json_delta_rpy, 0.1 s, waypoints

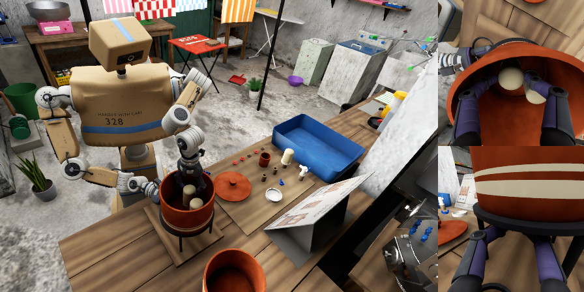R 484 162 106, 70 71 4, 71 -70 -2, 0, tips 0 -5 144, 0 9 146. L 500 178 223, 0 0 -100, 70 71 0, 43, tips 0 31 146, 0 -29 147. Base. Camera 1032 49 907, -70 30 -65, 32 94 9

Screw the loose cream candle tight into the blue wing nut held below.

{"right": {"position": {"x": -0.5, "y": -0.1, "z": -0.6}, "rotation": {"roll": 0.5, "pitch": 0.2, "yaw": 0.5}, "thumb": {"thumb_x": 0.0, "thumb_y": 24.8, "thumb_z": -16.8}, "index": {"index_x": 0.0, "index_y": -36.0, "index_z": -24.0}}, "left": {"position": {"x": 0.4, "y": -1.1, "z": 0.7}, "rotation": {"roll": 0.0, "pitch": 0.1, "yaw": 10.0}, "grip": 0.37, "thumb": {"thumb_x": 0.0, "thumb_y": 3.0, "thumb_z": 0.0}, "index": {"index_x": 0.0, "index_y": -3.0, "index_z": 0.0}}, "base": {"forward": 0.2, "left": -0.3, "turn_left": 0.0}}
